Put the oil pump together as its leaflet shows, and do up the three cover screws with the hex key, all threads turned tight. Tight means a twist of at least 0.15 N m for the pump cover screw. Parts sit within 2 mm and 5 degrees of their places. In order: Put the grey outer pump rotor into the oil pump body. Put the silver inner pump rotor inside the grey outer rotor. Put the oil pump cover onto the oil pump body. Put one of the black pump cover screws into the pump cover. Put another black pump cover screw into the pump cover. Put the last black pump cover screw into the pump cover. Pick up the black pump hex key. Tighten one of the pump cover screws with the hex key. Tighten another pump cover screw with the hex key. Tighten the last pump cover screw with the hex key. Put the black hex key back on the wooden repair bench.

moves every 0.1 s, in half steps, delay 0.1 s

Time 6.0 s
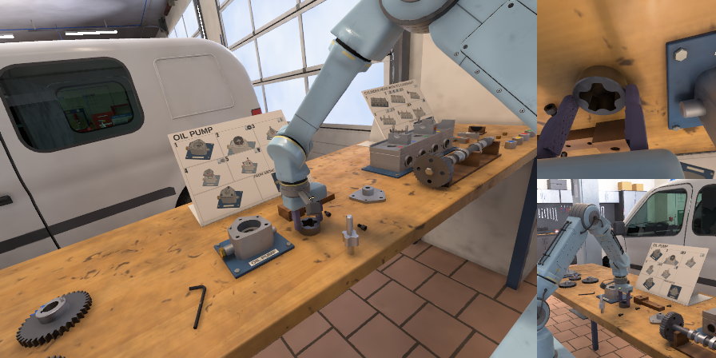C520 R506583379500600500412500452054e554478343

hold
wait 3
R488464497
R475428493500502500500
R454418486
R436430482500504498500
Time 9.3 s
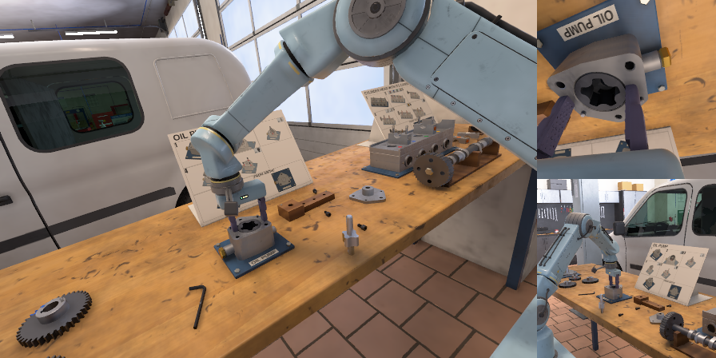C520 R470571369499600501409500459061e536486336

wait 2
R498488498
R503474497
R526458491500498500500
R556450486500496500464e554448487
R580454479500496500500
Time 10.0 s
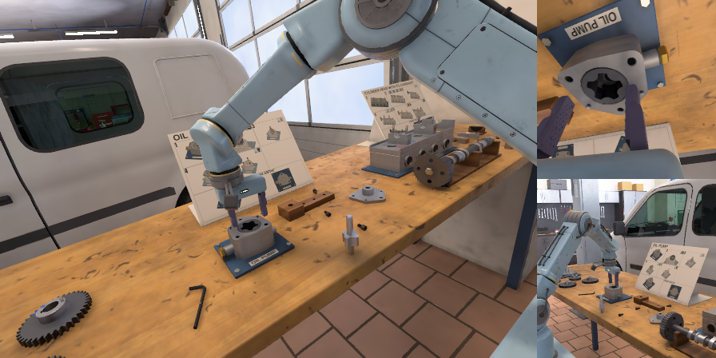C520 R474565368499600501409500458061e543480333

R595466476500494500500
R600476473500494498500
R604480472500494498500
R602488473500494498500
R604494474498494500500
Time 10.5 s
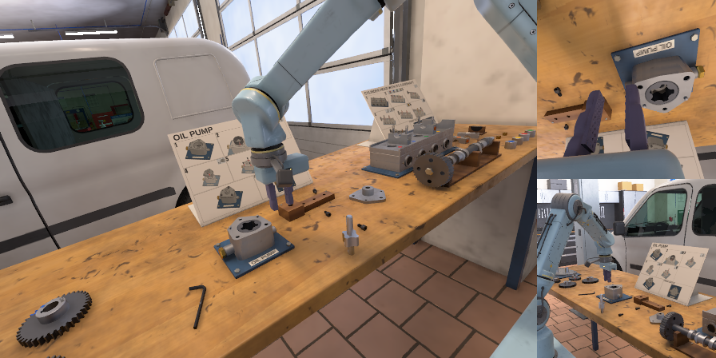C520 R500557361499600501411500453025e563464324

R604500474498494500500
R600508473500496498500
R580520479500496498500
R556528486
R528522494
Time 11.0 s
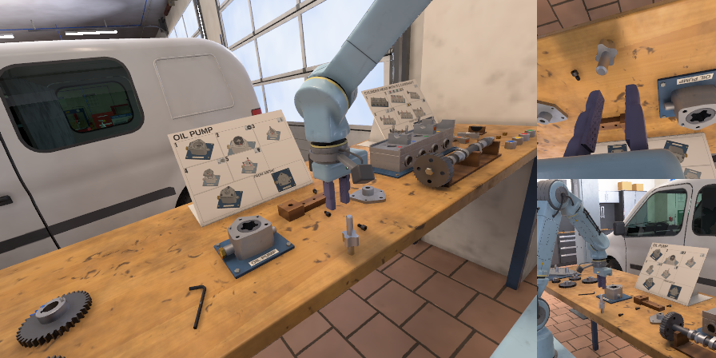C520 R525560354499600501414500450025e576458316

hold
hold
hold
hold
R500520500
R500540502
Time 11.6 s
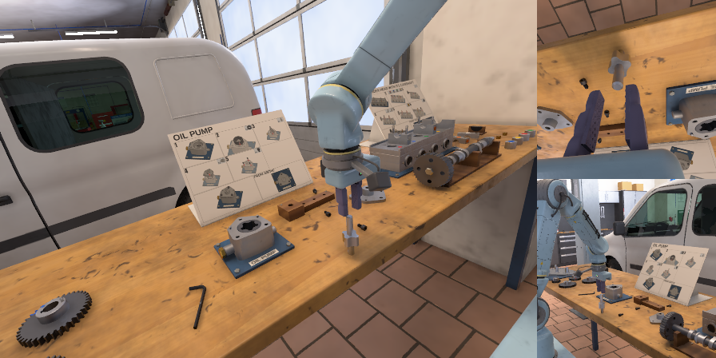C520 R527562354500600501414500450025e576458317

R501544504
R505534503
R506518501
hold
hold
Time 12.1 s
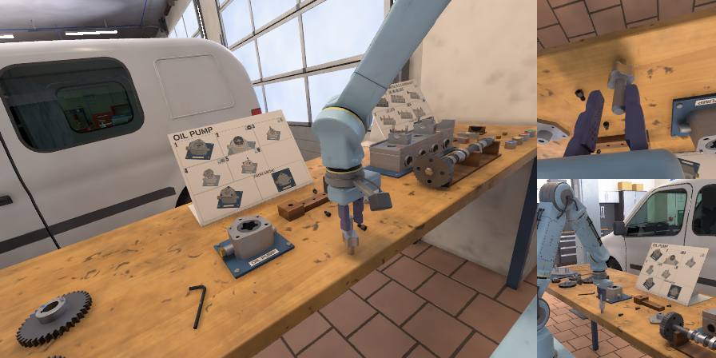C520 R528571354500600501414500450025e572460321

R500500500500500500475
hold
hold
hold
hold
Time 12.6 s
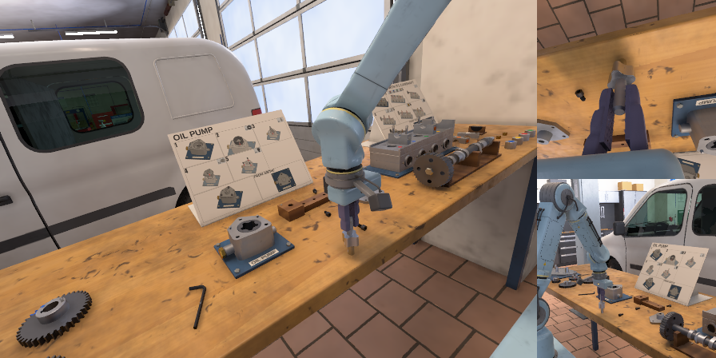C520 R528571354500600501414500450012e572460321

hold
hold
hold
R474472509500504502500
R445446517500506502500
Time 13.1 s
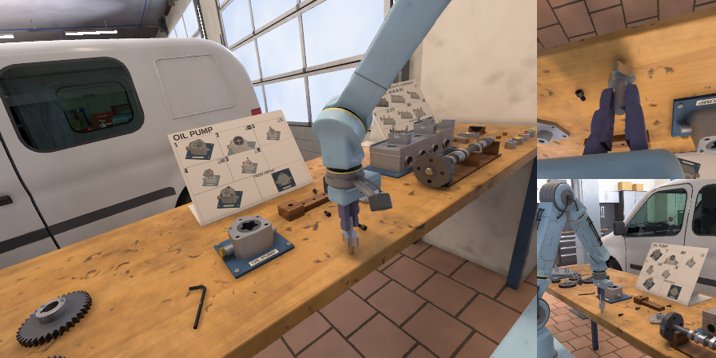C520 R526569355499600501413500451012e572460321

R425440523500506500500
R414450526500508500500
R408460529500510500500
R406466529500508500500
R403470530500508500500
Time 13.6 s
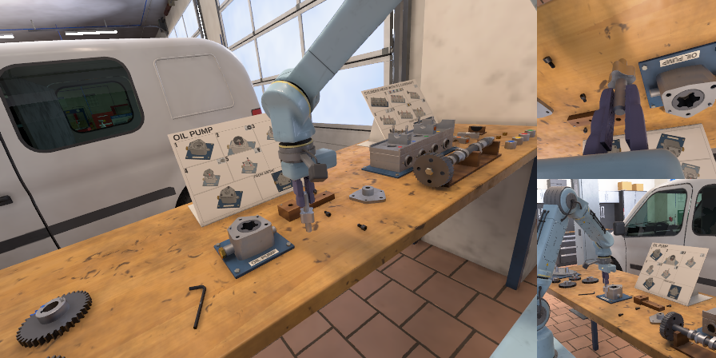C520 R503556362500600501410500457012e563465325

R403476530500510502500
R401482530500510502500
R403490532502510502500
R421506526502508500500
R445520517500506500500
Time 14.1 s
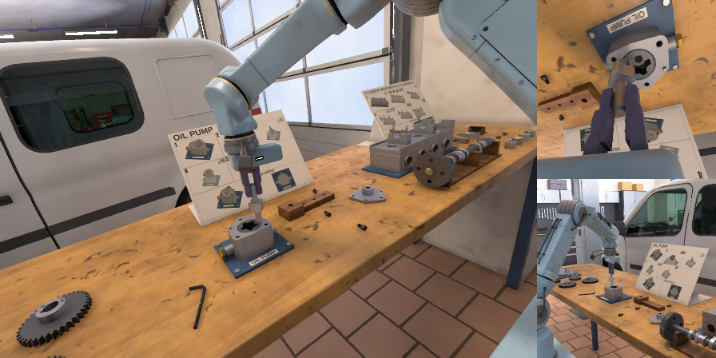C520 R478552370500600501406500465012e546477332

R472516508
hold
hold
hold
R502520500
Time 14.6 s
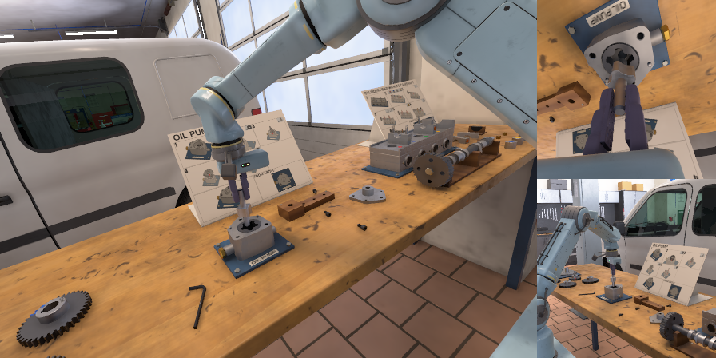C520 R474555371499600501406500466012e543480333

R502538500
R500534500
R500516500
R500510498
R500512500
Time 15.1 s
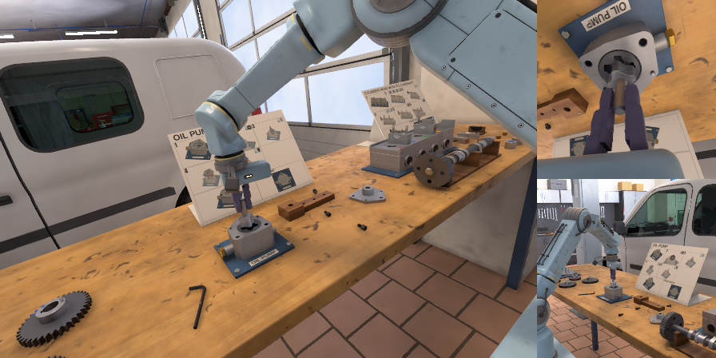C520 R474561371499600501406500466012e541481335

R500516500
R502520500
R500522500
R500520500
R500512500
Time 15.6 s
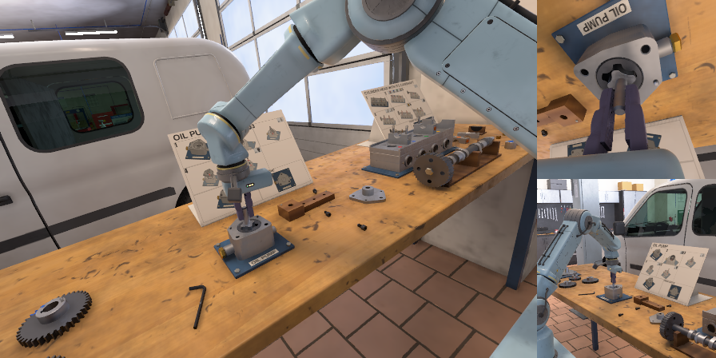C520 R474567371500600501406500466012e540483336

R500504500
hold
hold
R500500498500500500510
R498500498500500500507
hold
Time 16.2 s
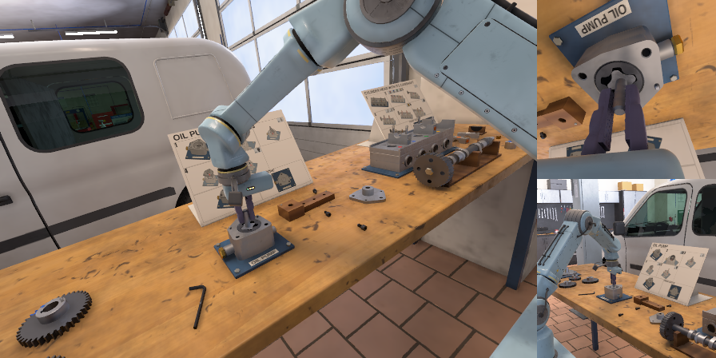C520 R474568371499600501406500466022e540483336

hold
hold
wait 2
R498460500
R503424503
R531428517
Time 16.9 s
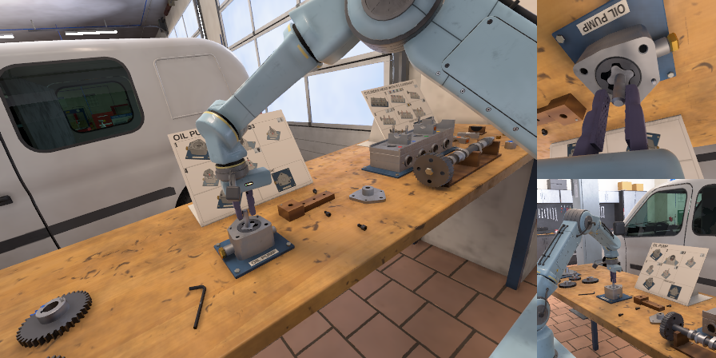C520 R474559371499600501406500466019e542481334

R562462534500502498500
R582490545
R590502548500502500525
R593510551500502500500
R592514549500502500500
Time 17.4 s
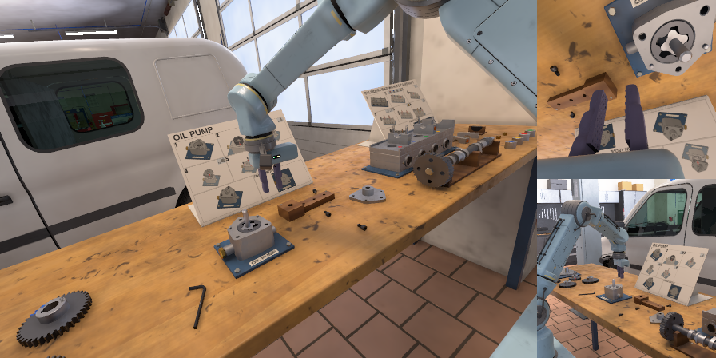C520 R496556383500600501405500468033e555473336

R594516549500502500500
R593520551500502500500
R591522551500504500500
R592524549e543498526
R594526549
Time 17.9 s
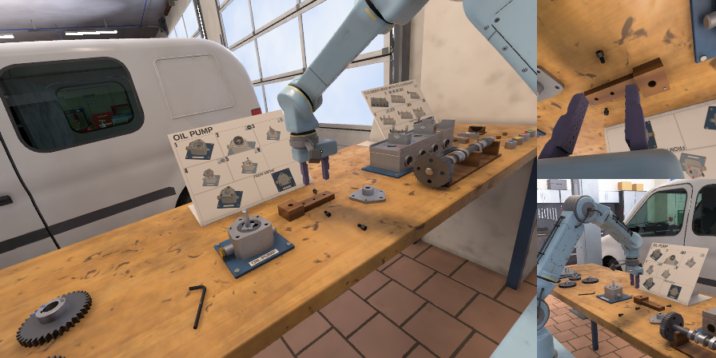C520 R521561396500600501405500470044e567471341

R592526549500502500500
R590528548
R592532549500504498500
R590538548
R584540545500502500500
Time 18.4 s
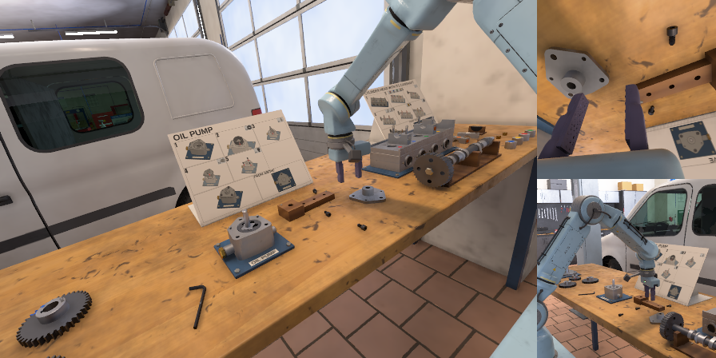C520 R546570409500600501404501472044e577473349

R566540535
R546540524500502500500
R522524513
R507508504
hold
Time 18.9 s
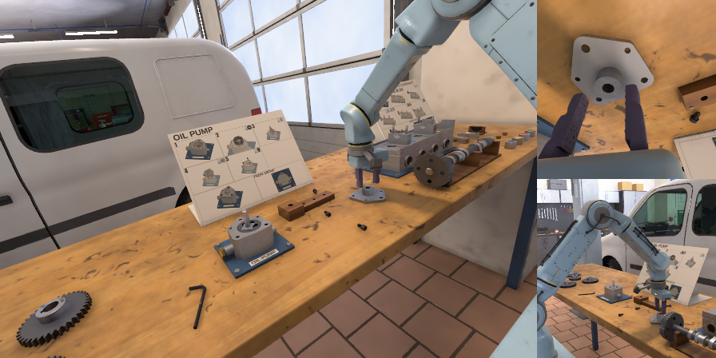C520 R556578414500600500404500473044e581476355

hold
R500516500
R502530500
R504532501
R506524501
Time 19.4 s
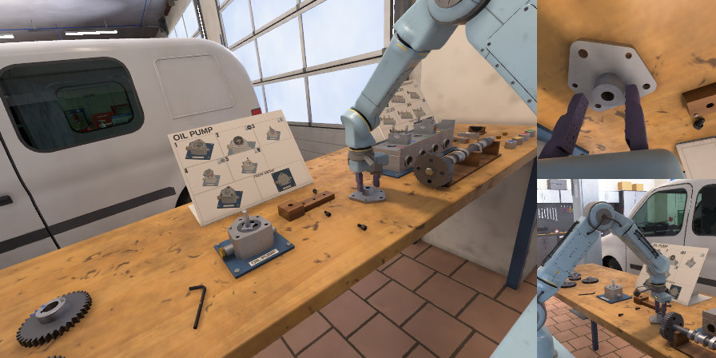C520 R557582414500600500404500473044e580478357

R504514501
hold
hold
R502500500500500500460
R502500500500500500460
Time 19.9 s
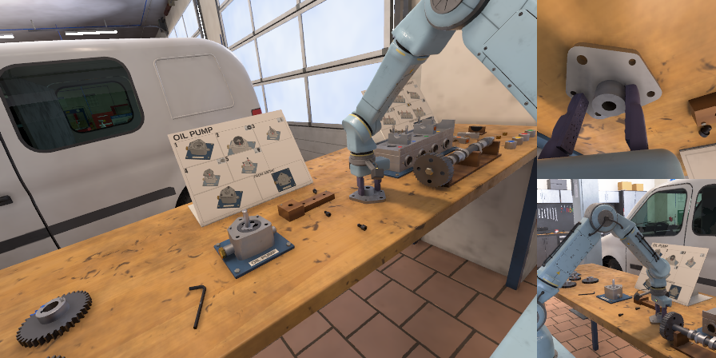C520 R557584415500600501404500473044e580479358

R500500500500500500460
R498500500500500500465
hold
R500500500
hold
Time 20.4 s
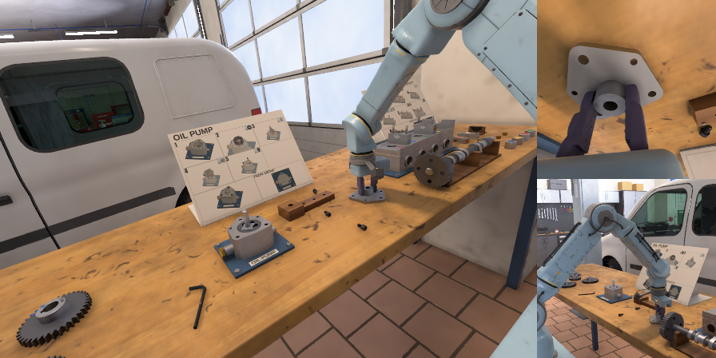C520 R557584414500600501404500473030e580479358

hold
R478476489500474500500
R456454476500450500500
R443448469500436500500
R442458467500432500500
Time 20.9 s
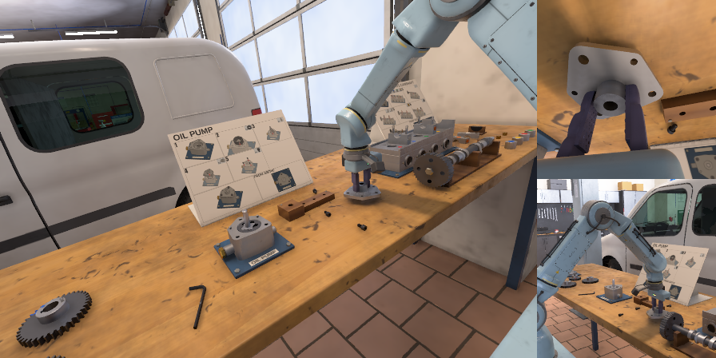C520 R550577410500600500416500446030e580476354

R438462466500428500500
R438466466500430500500
R437470468500430502500
R438472466500430502500
R440472464500430500500
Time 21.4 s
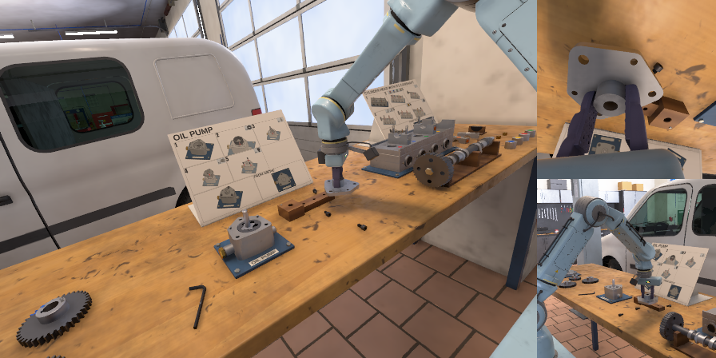C520 R533568401500600500469500405030e578473350

R440474466500432500500
R440476466502430502500
R438478466502428502500
R438478466500430500500
R438478466500430500500
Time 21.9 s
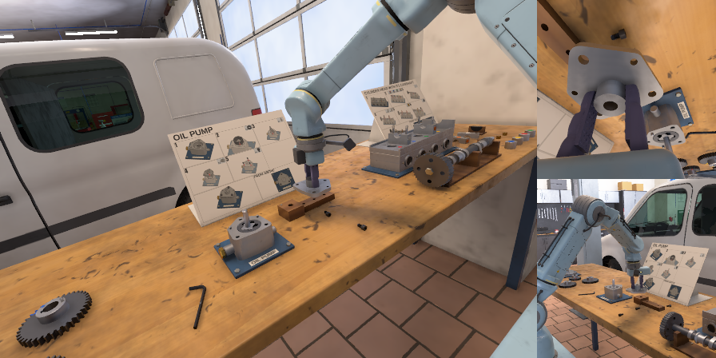C520 R516562392500600501534501406030e574473349

R440478466500430500500
R440478466500430500500
R438482466500430500500
R440484466500432500500
R440484466502430502500e477518511
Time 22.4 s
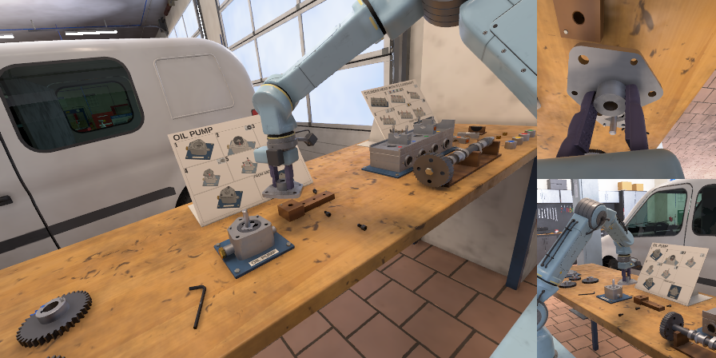C520 R499557383500600501585500447030e567476350

R440486466500430502500
R439488468500430500500
R438492466500430500500
R447504470502440500500
R456512476502450502500
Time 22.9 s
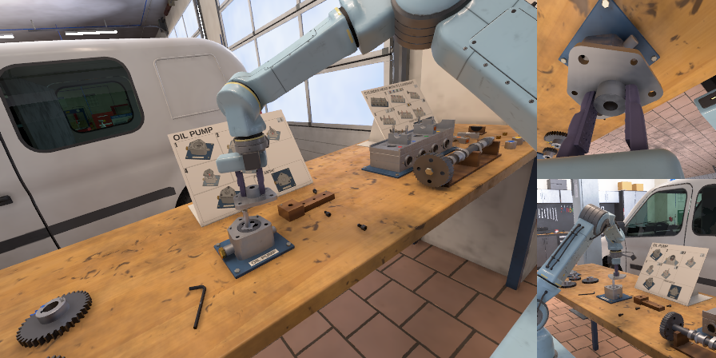C520 R483555374500600501600500509030e559482352

R474510486500472502500
R491502496500490500500
hold
hold
R500506500
R500512500500500498500
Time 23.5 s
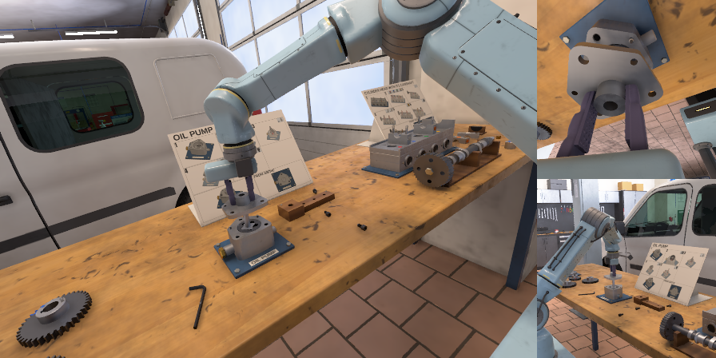C520 R480556373499600501598500521030e556484352

R498514500
R498516500
R500534500
R502552500
R502544500
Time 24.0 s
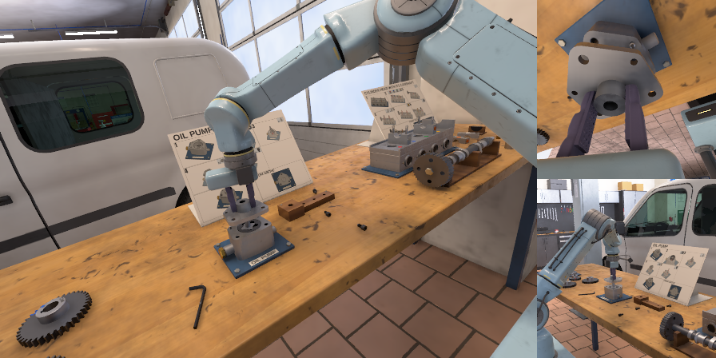C520 R479563373500600501598499521030e554487354

R500522500
R500510500
R500510500
hold
hold
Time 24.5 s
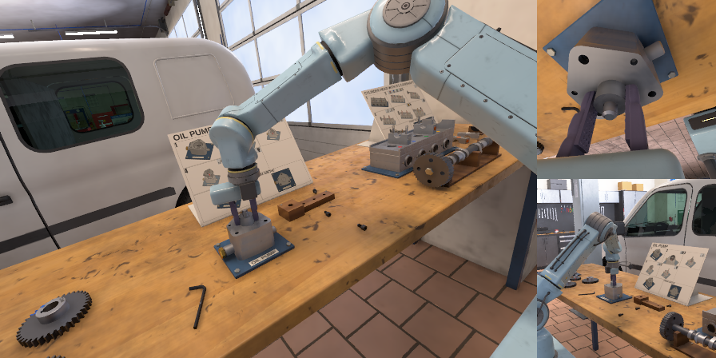C520 R480569373500600501598500521030e554489355

R502504500500500500510
R502504500500500500507
R502502500
hold
hold
